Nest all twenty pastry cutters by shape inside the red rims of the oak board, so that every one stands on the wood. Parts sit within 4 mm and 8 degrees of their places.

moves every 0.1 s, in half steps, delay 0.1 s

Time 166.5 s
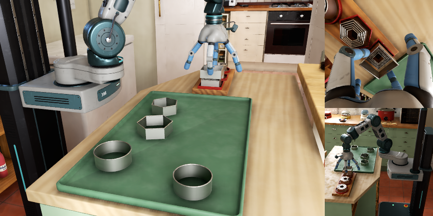C522 R547571522500600500468500405073t500454657i597500656m500546658r403500655e485476497

hold
R498502501
R498508501
R498518501
R500526502
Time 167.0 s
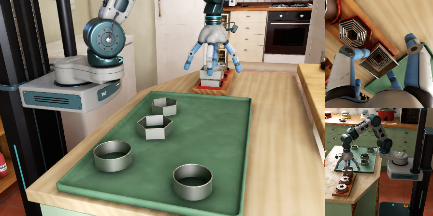C522 R546572523500600500468500405073t500454657i597500656m500546658r403500655e486477498

R500532500
R500536500
R500530500
R500518500
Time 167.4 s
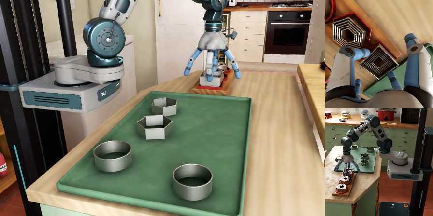C522 R546579523500600500468500405073t500454657i597500656m500546658r403500655e488478499

R500506500
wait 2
Rt500504499m500493498
Rt500499500m500499500
Rt500498500m500502500
Rt500496500m500504500
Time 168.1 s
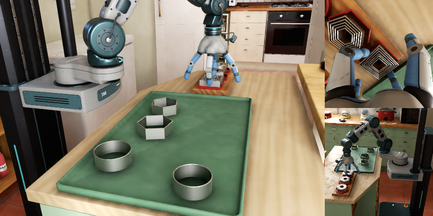C522 R546580523500600500468500405076t500453657i597500656m500548658r403500655e489479499

hold
Ri502500499r498500499
Ri513500493r488500493
Ri518500490r485500492
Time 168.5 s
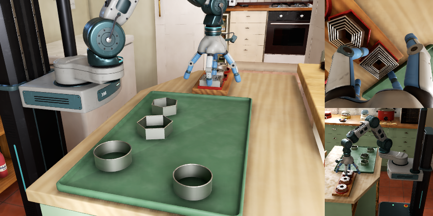C522 R546580523500600500468500405082t500450657i600500654m500551658r400500654e489479499

R500490500i515500491r481500488
R500474500i514500490r488500492
R499464489i511500491r490500492
R493464469r493500494
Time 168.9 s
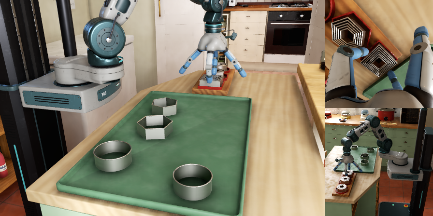C522 R546576522500600500468500405082t500450657i620500642m500551658r382500643e487477498

R486476441
R479490410i502500498r497500497
R474498390
R473498380r499500499
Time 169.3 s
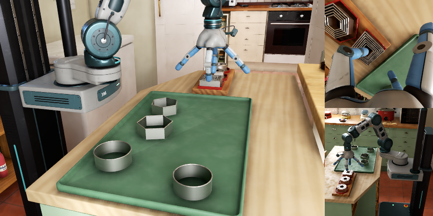C522 R542573505500600500468500405082t500450657i624500638m500551658r377500638e480474489

R471500377r500500501
R471500377
R471500377r499500500e467502444
R471500377
